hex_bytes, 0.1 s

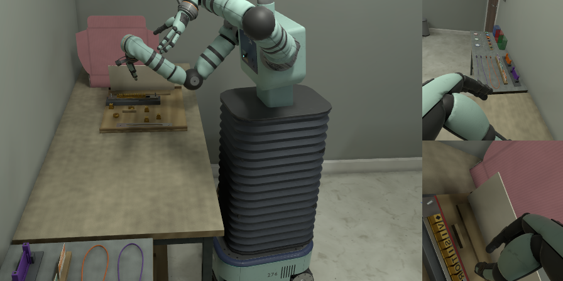R -316 720 1984, 21 97 12, -41 -2 91, 9, tips 13 24 104, 13 55 105, 6 36 59. L -151 402 1438, -78 63 -4, -24 -24 94, 81, tips 13 10 103, 18 -89 104, 3 -89 105. Base. Camera 860, 1 46 89, 100 -2 0

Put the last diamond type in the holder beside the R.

8BF81F7D37AA87A608E338008008008008008008007FB80D800800800800800800000800800800800800800800800800800800800
